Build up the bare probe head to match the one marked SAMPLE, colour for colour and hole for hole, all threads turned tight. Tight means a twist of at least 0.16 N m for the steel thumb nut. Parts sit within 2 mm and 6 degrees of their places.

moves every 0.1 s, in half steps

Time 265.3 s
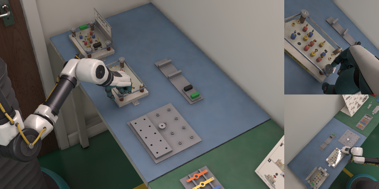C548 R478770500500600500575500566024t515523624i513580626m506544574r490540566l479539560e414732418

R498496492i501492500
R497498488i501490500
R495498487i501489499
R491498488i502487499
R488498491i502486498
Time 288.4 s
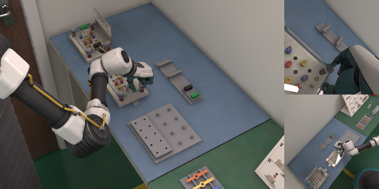C548 R497770511500600500576500566024t515523624i513580626m506543574r490540566l479539559e464718414

R497498488i501489499
R495498487i501487499
R492498485i502486498
R489498488i502485498
R486498491i502486498
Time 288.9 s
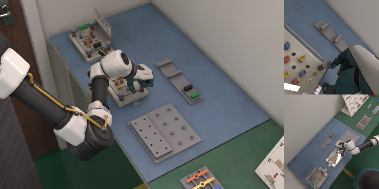C548 R497770508500600500576500565020t515523624i514573625m506543574r490540566l479539559e465716411

R483496496i502488498
R484496500
R484498504i500500501
R487498505i500506501
R490498509i499507501
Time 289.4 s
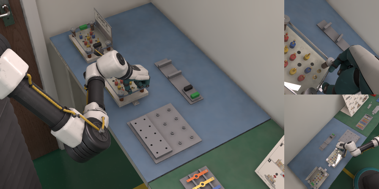C548 R494770507500600500576500566015t515523624i516564624m506543574r490540566l479539559e464718411

R490498509
R489498513i499505501
R491498514i500506501
R493498516i500506501
R495498515i500507501
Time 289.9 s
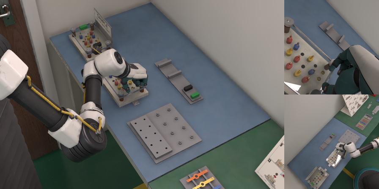C548 R492770509500600500576500565017t515523624i515567625m506544574r490540566l479539559e461721413

R500498516
R504498516i499508501
R508498515
R511498512i499511502
R514498507i498512502
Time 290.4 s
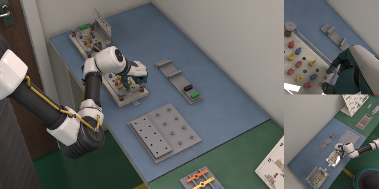C548 R492770512500600500575500566016t515523624i516566624m506544574r490540566l479539559e459722416

R517498502i498512502
R518498498i497511501
R517498492
R516498488
R511498487i497500499
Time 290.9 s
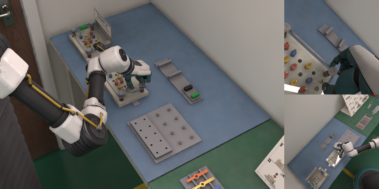C548 R495770513500600500575500566023t515523624i515580627m506544574r490540566l479539559e462720416

R509498486i498495499
R505498486i499493499
R502496489i501491499
Ri501490499
Ri501488499
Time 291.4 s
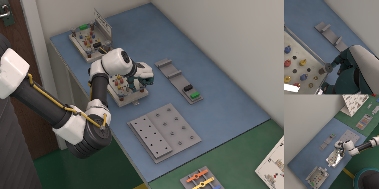C548 R497770510500600500576500566023t515523624i513579626m506543574r490540566l479539559e464718414

Ri502487499
Ri502486498
Ri502485498
Ri503484498
R493496496i503484498
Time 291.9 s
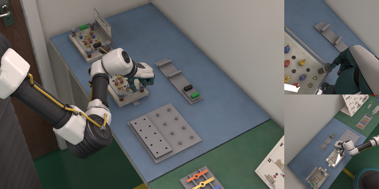C548 R498770510500600500576500565022t515523624i514576626m506543574r490540566l479539559e464718414

R492496492i503483497
R491496488i503482497
R488496491
R484496493i503485497
R485496495i502493498
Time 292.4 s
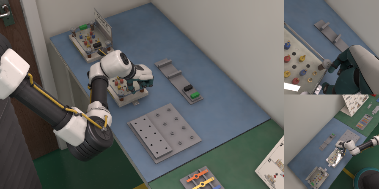C548 R496770508500600500576500565013t515523624i517559623m506543574r490540566l479539559e465716411

R488498495i499505501
R489498498i498511503
R488498503i498512503
R487498507
R488498509
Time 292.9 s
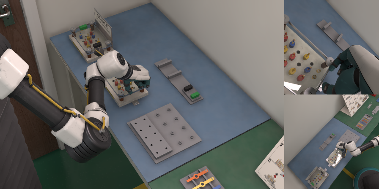C548 R494770507500600500576500565017t515523624i515567625m506544574r490540566l479539559e464718411

R488496511i500504500
R489496513i500505500
R492496516
R494498518i500506501
R494498518i499507501
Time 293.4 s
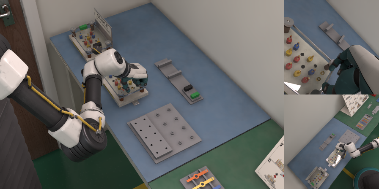C548 R492770510500600500576500565017t515523624i516567624m506544574r490540566l479539559e461721413

R499498515
R506498515i499508501
R508498515i499509501
R511498512i499511502
R514498507i498513502
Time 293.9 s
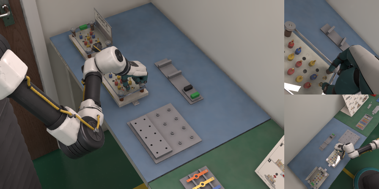C548 R492770513500600500575500566017t515523624i516566624m506544574r490540566l479539559e459722416

R517498502i498513502
R518498498i497512501
R519498492i497512501
R518500488i496510501
R513500485i496503500
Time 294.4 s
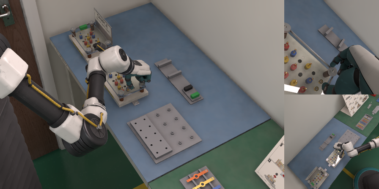C548 R495770513500600500575500566024t515523624i515581626m506544574r490540566l479539559e462720416

R507498486i498497500
R504496489i500494499
R502496489i501492499
R499498488i501490499
R497498486i501489499
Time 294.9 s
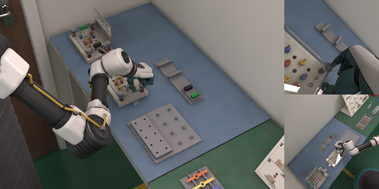C548 R497770510500600500576500566024t515523624i513580626m506543574r490540566l479539559e465718413

R493498487i502488499
R489496490i502487499
R486496491i502487499
R484496493i502486498
R483498498i502486498
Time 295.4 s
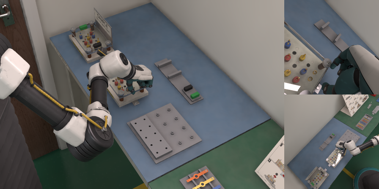C548 R496770507500600500576500565021t515523624i514575626m506543574r490540566l479539559e465716411

R482498502
R485498506i500503500
R489498507i500507501
R490498509
R490498511
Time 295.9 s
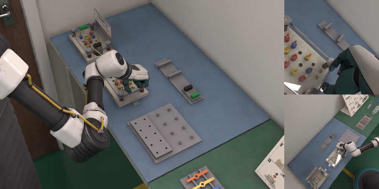C548 R493770508500600500576500566017t515523624i516567624m506544574r490540566l479539559e463719411

R491496512i499504501
R493496514i499505501
R493498516i499506501
R497498515
Ri499507501
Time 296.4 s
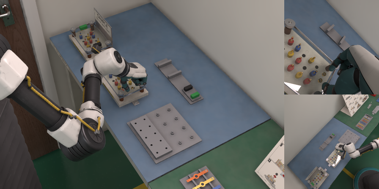C548 R491770510500600500576500565017t515523624i515567625m506544574r490540566l479539559e460722414

R501498504i499508501
hold
R500498502i499509501
Ri499510501
R497496503i499511502
R494492501
R496484501i499511501
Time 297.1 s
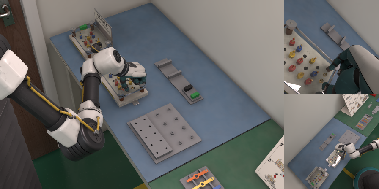C548 R490769511500600500575500566019t515523624i515571626m506544574r490540566l479539559e460722414

R499476502
R502476501i499506500
R504478501i499499500
R504484501i500494499
Ri501493499
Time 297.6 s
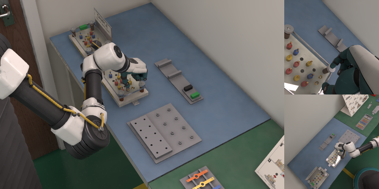C548 R491765511500600500576500566021t515523624i515574626m506543574r490540566l479539559e463719414

hold
Ri500497500
hold
hold
hold
R500498500
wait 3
Ri500501500
Rt499493502i499509502
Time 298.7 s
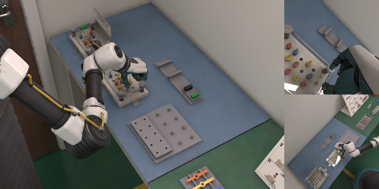C548 R492765511500600500576500566020t515523624i515572625m506543574r490540566l479539559e463719414

Rt499481502i499521501
Rt500471500i500529499
Rt501472497i501525496
hold
Rt500491498
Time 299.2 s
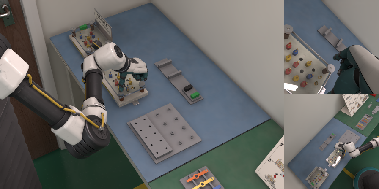C548 R492765511500600500576500566068t515490623i515602625m506543574r490540566l479539559e463719414

hold
hold
R491498523500484500500t500512501i500491500
R484498545500464500500t500513501i500489500
R475498570500440500500t500514500
R474498580500424500500t500511494i500490489
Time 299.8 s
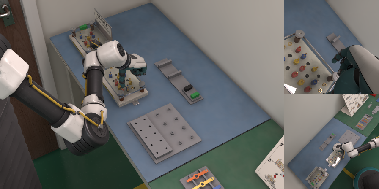C548 R489765518500600500560500580052t515500624i515591625m506543574r490540566l479539559e462720419

R471496585500416500500t500512487i500488482
R472496583502414500500t501512484i501489484
R472496581502414500500t501510487i501491491
R472498583500414500500t501509493i501496498
R473512578500424500500t500503498i501495500
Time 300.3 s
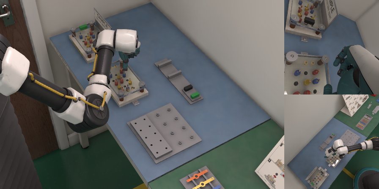C548 R484766536500600499500501600028t516517608i516575608m506543574r490540566l479539559e460721439

R474526572502436500500t500501500i500499500
R480542546502460500500t500505499i501494498m500500499r500500499l500500499
R490544519t500503500i500498500m501500500r500500501l500499500
R498530499t500505498i501494498m500500499r500500499l500500499
Rt501512497i502488496m500500497r500501498l500500498
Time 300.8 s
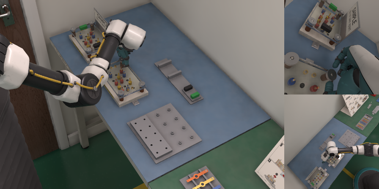C548 R480775549500600500464500593019t516523606i517570607m507544574r490540566l479539559e454719456

R499498496t501500500i500501500m500500501r500500501l500500501
Rt500497501i499505502r500500501
Rt500493502i499508503m500500502
Rt500502501i499501501
Ri500500501
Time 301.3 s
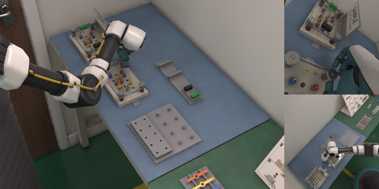C548 R480775548500600500464500593019t517524606i517571608m506543574r490540566l478539560e454719456

R499496496i500499500
Rt501504500
Rt500502500
hold
R498496499500508500500t500501500
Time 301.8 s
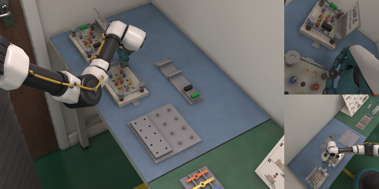C548 R480775548500600500464500593012t517529607i517570608m506543574r490540566l478539560e454719456

R498496499500524500500t500501500
R497496497500538500500t500502500
R497496497500544500500t500501498i501496498l500500499
R498494499500544500500t501509495i502488495m500500497r500501498l501500498
R498496499500542500500t502516491i503482491r500500497l501500497
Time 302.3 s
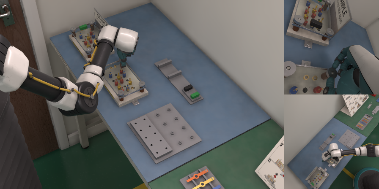C548 R480775548500600500492500600009t517531605i518566606m506543574r490540565l478539559e451723451

R498496499500542500500t502517492i503483492m500500497
R498496499501544498500t503518491m500500497r500500497l501500497
R498496499501546498500i503483492m500500497r500500497
R498498499500546500500m500500497l501501498
R500498498500544500500m500500497r500500497l500500498
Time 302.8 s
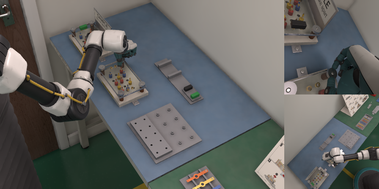C548 R480775548500600500528500596008t515532606i517566607m506544569r491540561l480539555e445727449

R500498498500544500500
R500498498500538500500t505518490m500500497r500500497l500500498
R498498499500528500500
R498498499500520500500t506518490m500500497r499501498l500501498
R498498500500516500500
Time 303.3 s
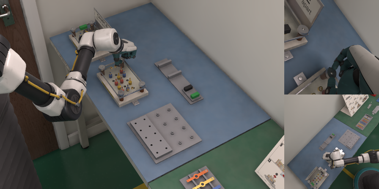C548 R480775547500600500554500584007t514532606i518565607m506544565r490540558l479540552e440729451

R498498500500514500500
R496498501500514498500m500501499r500501499l500501499
R496498501500522498500
R496498501500532500500
R498498500500534500500m500501500r500502499l500501500
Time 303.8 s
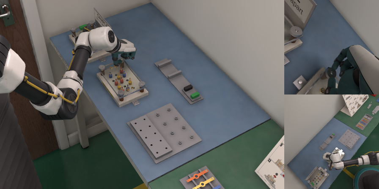C548 R480775547500600500567500574007t514532606i518565607m506545563r490542556l478541551e436730453

R498498500500528500500
R498498500500520500500
R498498500500516500500
R498498499500516500500
R498498499500516500500
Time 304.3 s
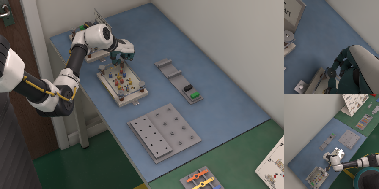C548 R480775547500600500579500562008t513532606i518564607m506545563r490543556l478542551e433730456

R498498500500516500500t508518490
R498498500500516500500
R498498499500516500500
R498498499500516500500
R498498499498516500500
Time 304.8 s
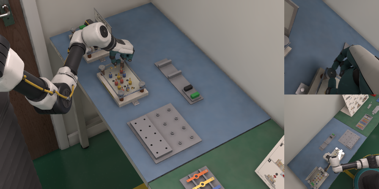C548 R480775547500600501585500553008t513532606i518564607m506545563r490543556l478542551e432729458

R498496499500496500500t509519490
hold
hold
hold
hold
Rt506513494i502490495
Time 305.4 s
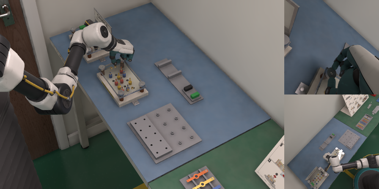C548 R480775547499600500584500554008t514532606i518564607m506545563r490543556l478542551e432729457

Rt501503499i500497499
Rt500498500i500501500
Rt499496500i499504500
R498498500t500493501i499506500m500500501r500499501l500500501
Rt501492501i499507500m500499505r500498504l501498503
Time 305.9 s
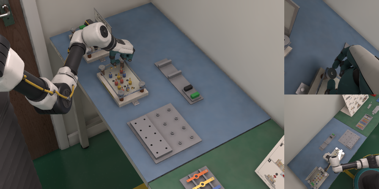C548 R479775547499600500585500553014t514528606i517568607m506545563r490543556l478542551e432729458

Rt502495500i499503500m500498507l500499503
Rt502498500m500498508r500498507l501498505
R497490497t502500500i500499501m500500506r500499505l500499503
R495470495m500500504r500500504
R488456493500492500500r500500502l500500502
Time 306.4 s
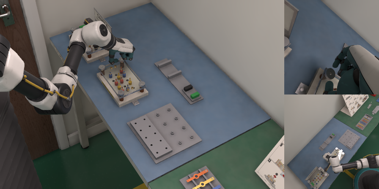C548 R479772547500600501585500553019t516523607i517571608m506543573r490540564l478539556e432729457

R476460487500464500500r500500502
R467474481500438498500m500500501r500500502
R464486480500422498500l501500502
R464492480500418500500
R462496480500416500500
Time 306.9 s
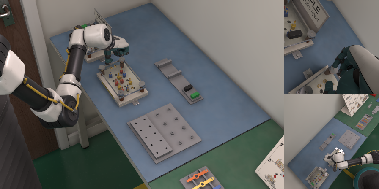C548 R472768543500600500544500590019t517523607i517571608m506543574r490540566l479539559e438731446

R460498481500414500500
R460498481500416500500
R462500480500418502500
R462506480500420502500
R465516482500432500500
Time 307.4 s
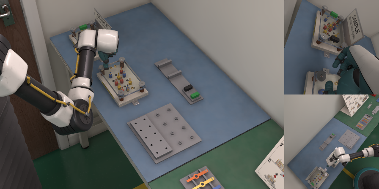C548 R464768539501600500483500599019t517523607i517571608m506543574r490540566l479539559e449728439

R474532488500458500500
R486536493
R493526497
hold
hold
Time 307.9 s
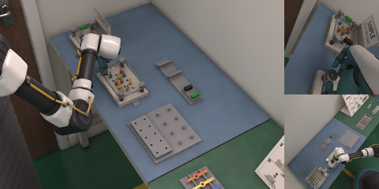C548 R460775537501600500465500594019t517523607i517571608m506543574r490540566l479539559e449728439

hold
R501496496t501505500i501495500
R503496495
Ri501495500
Ri500495500
Rt500501500i500499500
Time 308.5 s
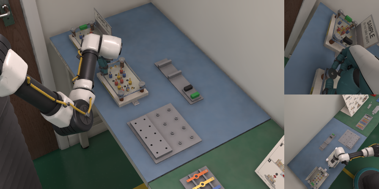C548 R461775537501600500465500594011t518528607i518566608m506543574r490540566l479539559e449728438

R498498499500502500500t500501500
R499498496500516500500t500503499
R499498496500532500500t500504499
R498496499500542500500t500504500
R498496499500544500500
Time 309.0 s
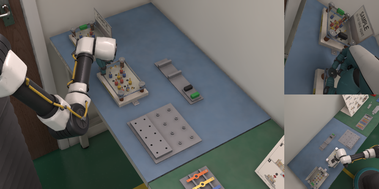C548 R461775536500600500486500599008t517532606i518566608m506543574r490540566l479539559e446730436

R498496499500544500500t501505497i501492496m500500499r500500499l500500499
R498498499500544500500t502512493i503485492m500500497r500500497l500500497
R498498500500544500500t503518489i504479488
R498496499500544498500t503518490m500500497r500500497
R498496499500544498500m500500497r500500497l501501498
